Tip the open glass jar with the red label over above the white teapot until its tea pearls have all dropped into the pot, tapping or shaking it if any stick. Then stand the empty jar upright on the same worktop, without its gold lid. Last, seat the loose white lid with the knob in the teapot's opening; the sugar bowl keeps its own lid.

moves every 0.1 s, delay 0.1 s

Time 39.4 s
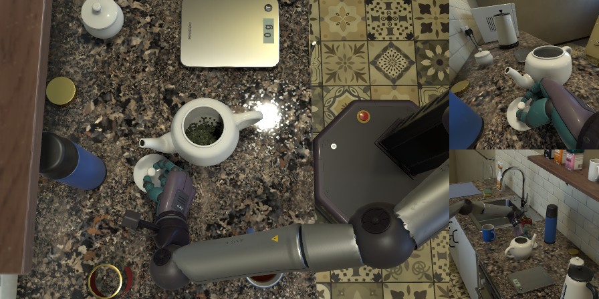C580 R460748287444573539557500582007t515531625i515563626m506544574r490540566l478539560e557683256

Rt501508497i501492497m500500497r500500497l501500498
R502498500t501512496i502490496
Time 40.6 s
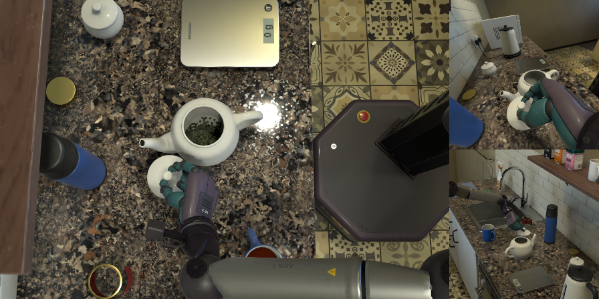C580 R473723282440573533548500588006t515533624i516562625m507544565r490541557l479540553e573659240

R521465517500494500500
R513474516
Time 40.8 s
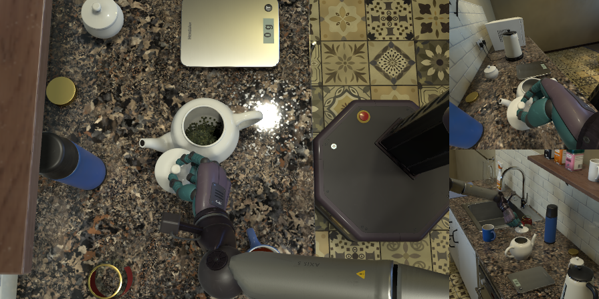C580 R477716285438573530544500590006t515533624i516562625m507545564r490541556l478541552e580650237

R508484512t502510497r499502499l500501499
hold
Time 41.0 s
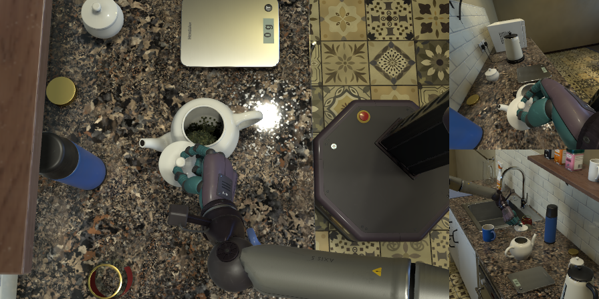C580 R479712287438573529542500591006t515533624i516562625m507545563r490542556l478541551e583645236

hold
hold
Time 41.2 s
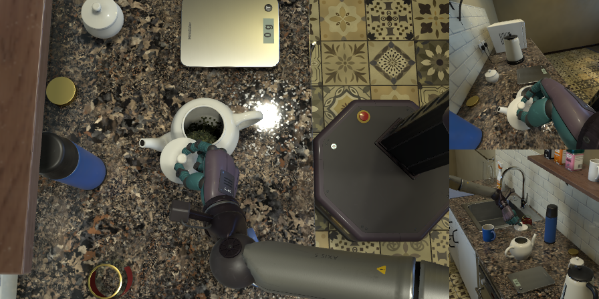C580 R480711288438573529542500591006t515533624i516562625m507545563r490543555l478542550e584644237

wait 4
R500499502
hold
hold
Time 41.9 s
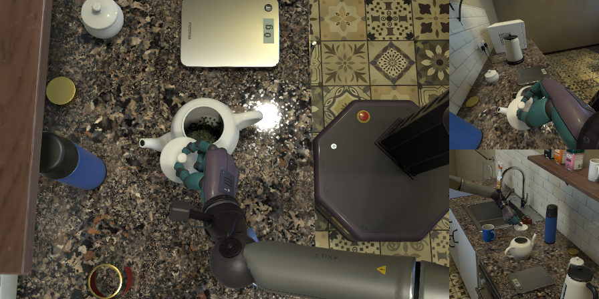C580 R480711288438573529542500591006t515533624i516562625m507545563r490543555l478542550e584644237

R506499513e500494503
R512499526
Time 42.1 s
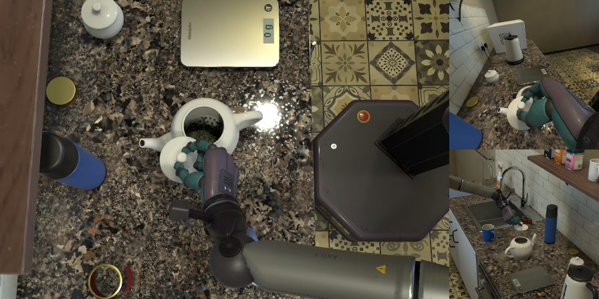C580 R480711288438573529542500591006t515533624i516562625m507545563r490543555l478542550e584644237

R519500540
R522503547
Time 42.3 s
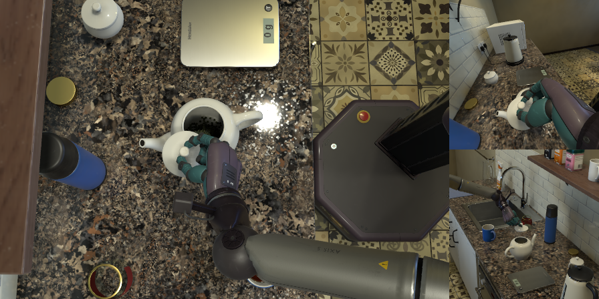C580 R481711293438573529542500591006t515533624i516562625m507545563r490543555l478542550e584642237

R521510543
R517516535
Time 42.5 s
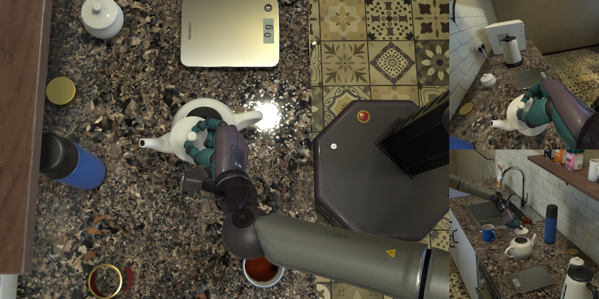C580 R485711300438573529542500591006t515533624i516562625m507545563r490543555l478542550e585640238

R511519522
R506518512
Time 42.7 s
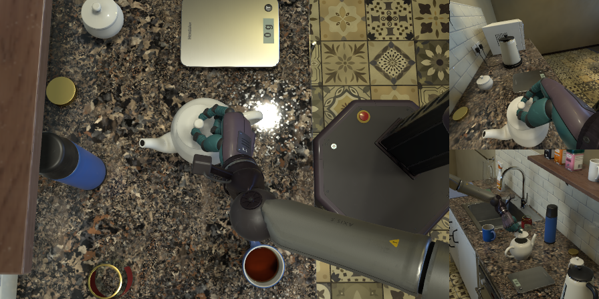C580 R487714305438573529542500591006t515533624i516562625m507545563r490543555l478542550e585640238

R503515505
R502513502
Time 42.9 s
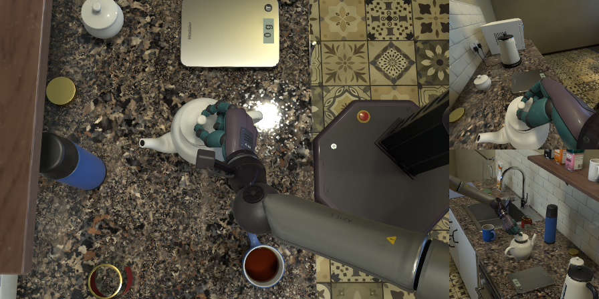C580 R488717307438573529542500591006t515533624i516562625m507545563r490543555l478542550e584641238

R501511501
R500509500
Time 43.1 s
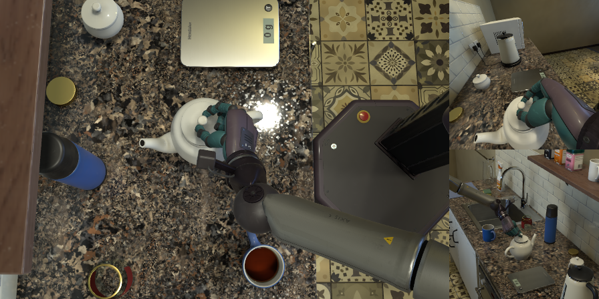C580 R488719307438573529542500591006t515533624i516562625m507545563r490543555l478542550e583642237

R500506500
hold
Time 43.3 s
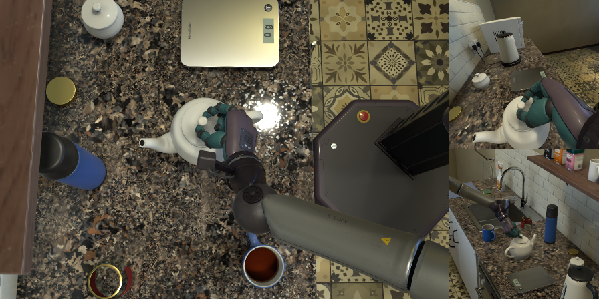C580 R488720307438573529542500591006t515533624i516562625m507545563r490543555l478542550e583644237

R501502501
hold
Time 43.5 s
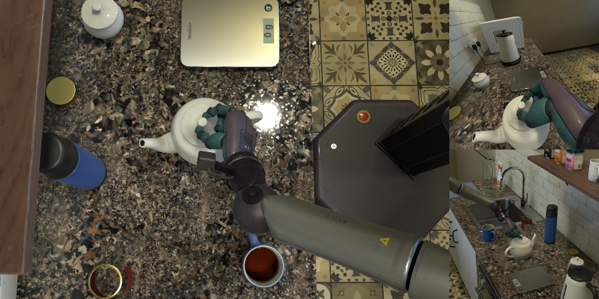C580 R488721307438573529542500591006t515533624i516562625m507545563r490543555l478542550e583644237

hold
hold
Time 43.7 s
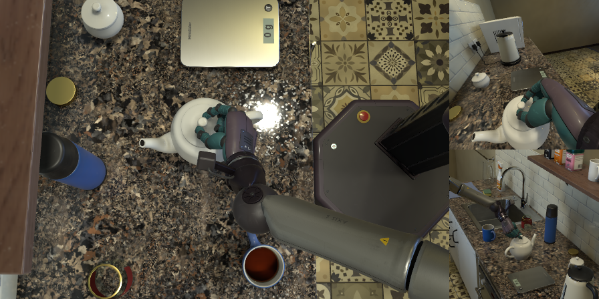C580 R488721307438573529542500591006t516533624i516562625m507545563r490543555l478542550e583644237

R501499501t501507498i500493498
Rt500503499i500498499
R501498501t500499500i500501500
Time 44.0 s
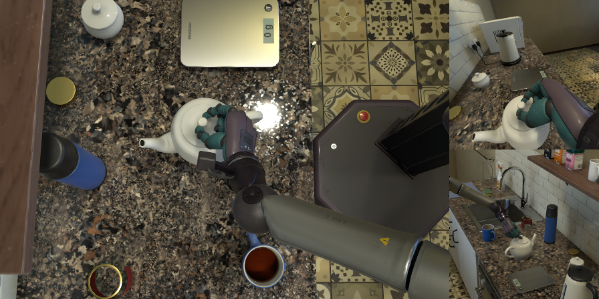C580 R488721307438573529542500591006t516533624i515562625m507545563r490543555l478542550e583644237

R501497501t500497500i500503500
R502491500t500495500i500505500
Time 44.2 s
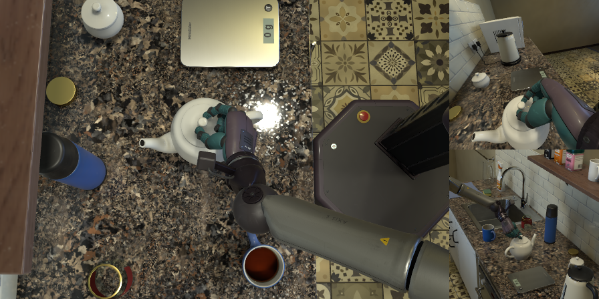C580 R488721307438573529542500591008t515531624i516564625m507545563r490543555l478542550e583644237

R504484499t500480500i500518501m500499505r500498504l501499504
R509471497t500471500i500528501m500498507r500499503l500499503
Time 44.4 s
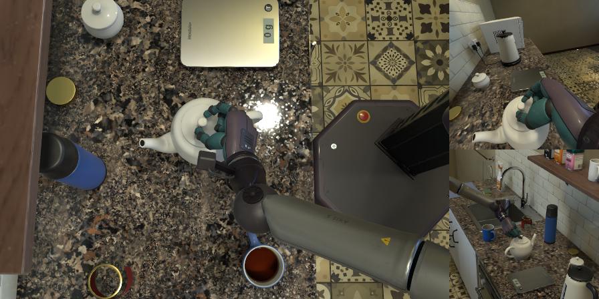C580 R488720307438573529542500591013t515528624i515567625m507545563r490543555l478542551e583644237

R513459495t500470501i500527501m500498507r500498506l501498506
R518448493t500481500i500517500m499500506r500499503l500499503e528463504
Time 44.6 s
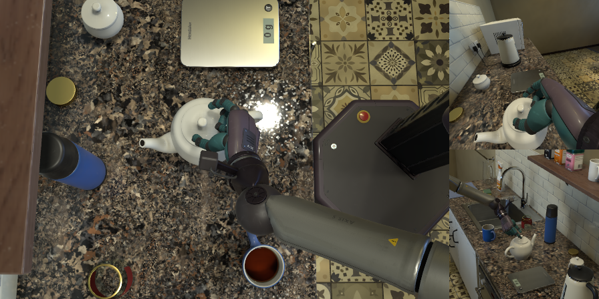C580 R490715306438573529542500591042t515508625i515587626m507543569r490542559l478541553e585642237

R520442492i500507499r500500502
R520445492r500500502l500500502
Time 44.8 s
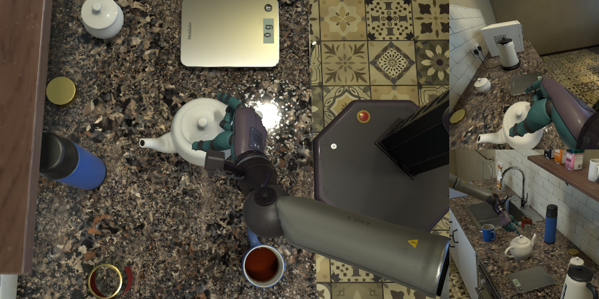C580 R492707305438573529542500591060t515496625i515598626m506543572r490541561l478539556e589636237

R517454494m500500501
R512471496r500500502
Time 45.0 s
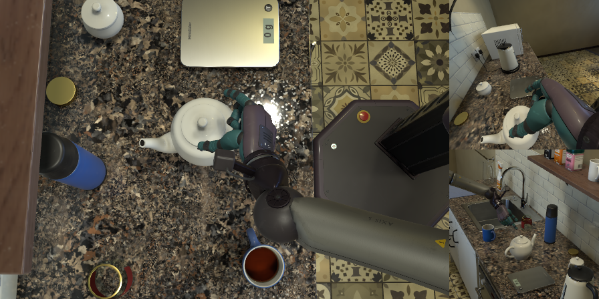C580 R496698304438573529542500591061t515495625i515599625m506543573r490541562l478539557e594630239

Rr500500502l501500502
Rr500500502
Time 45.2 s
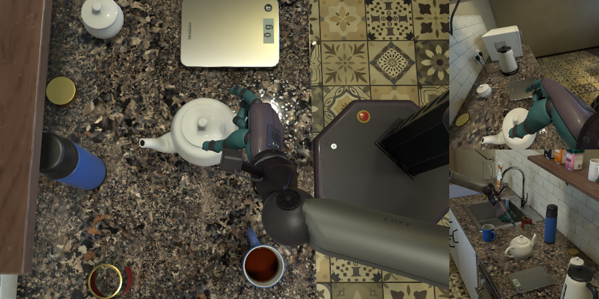C580 R498694303438573529542500591061t515495625i515599625m506543574r490541563l478539558e598626239

R500498501
Rr500499501
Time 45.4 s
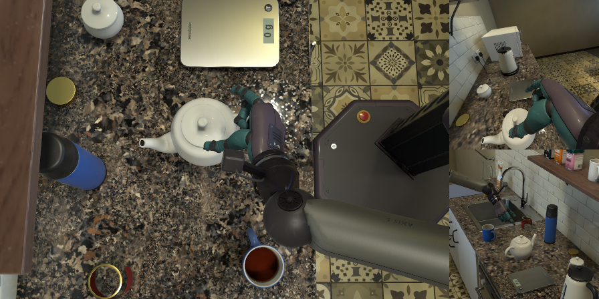C580 R498693303438573529542500591061t515495625i515599625m506543574r490541565l479539559e599625239

Rr500499501
hold
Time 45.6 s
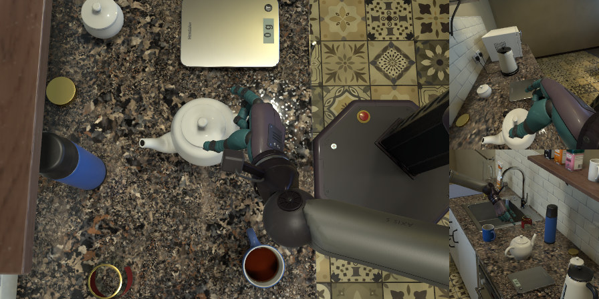C580 R498693303438573529542500591061t515495625i515599625m506543574r490541565l479539559e599625239

hold
hold
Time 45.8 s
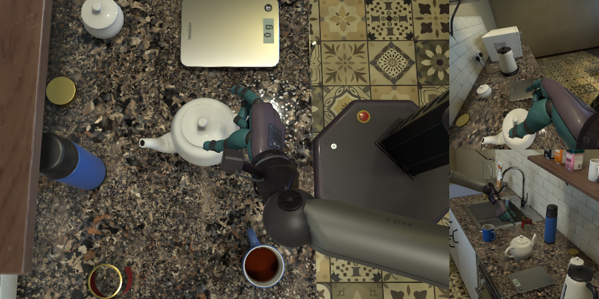C580 R498693303438573529542500591061t515495625i515599625m506543574r490540566l479539559e599625239

hold
hold
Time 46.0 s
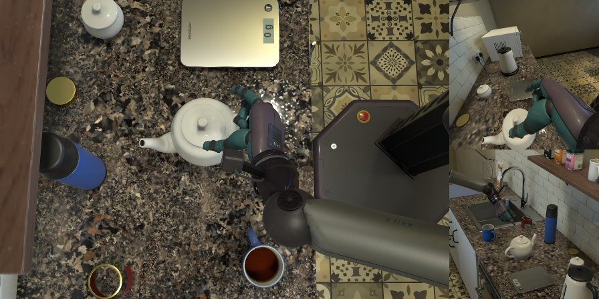C580 R498693303438573529542500591061t515495625i515599625m506543574r490540566l479539560e599625239

done
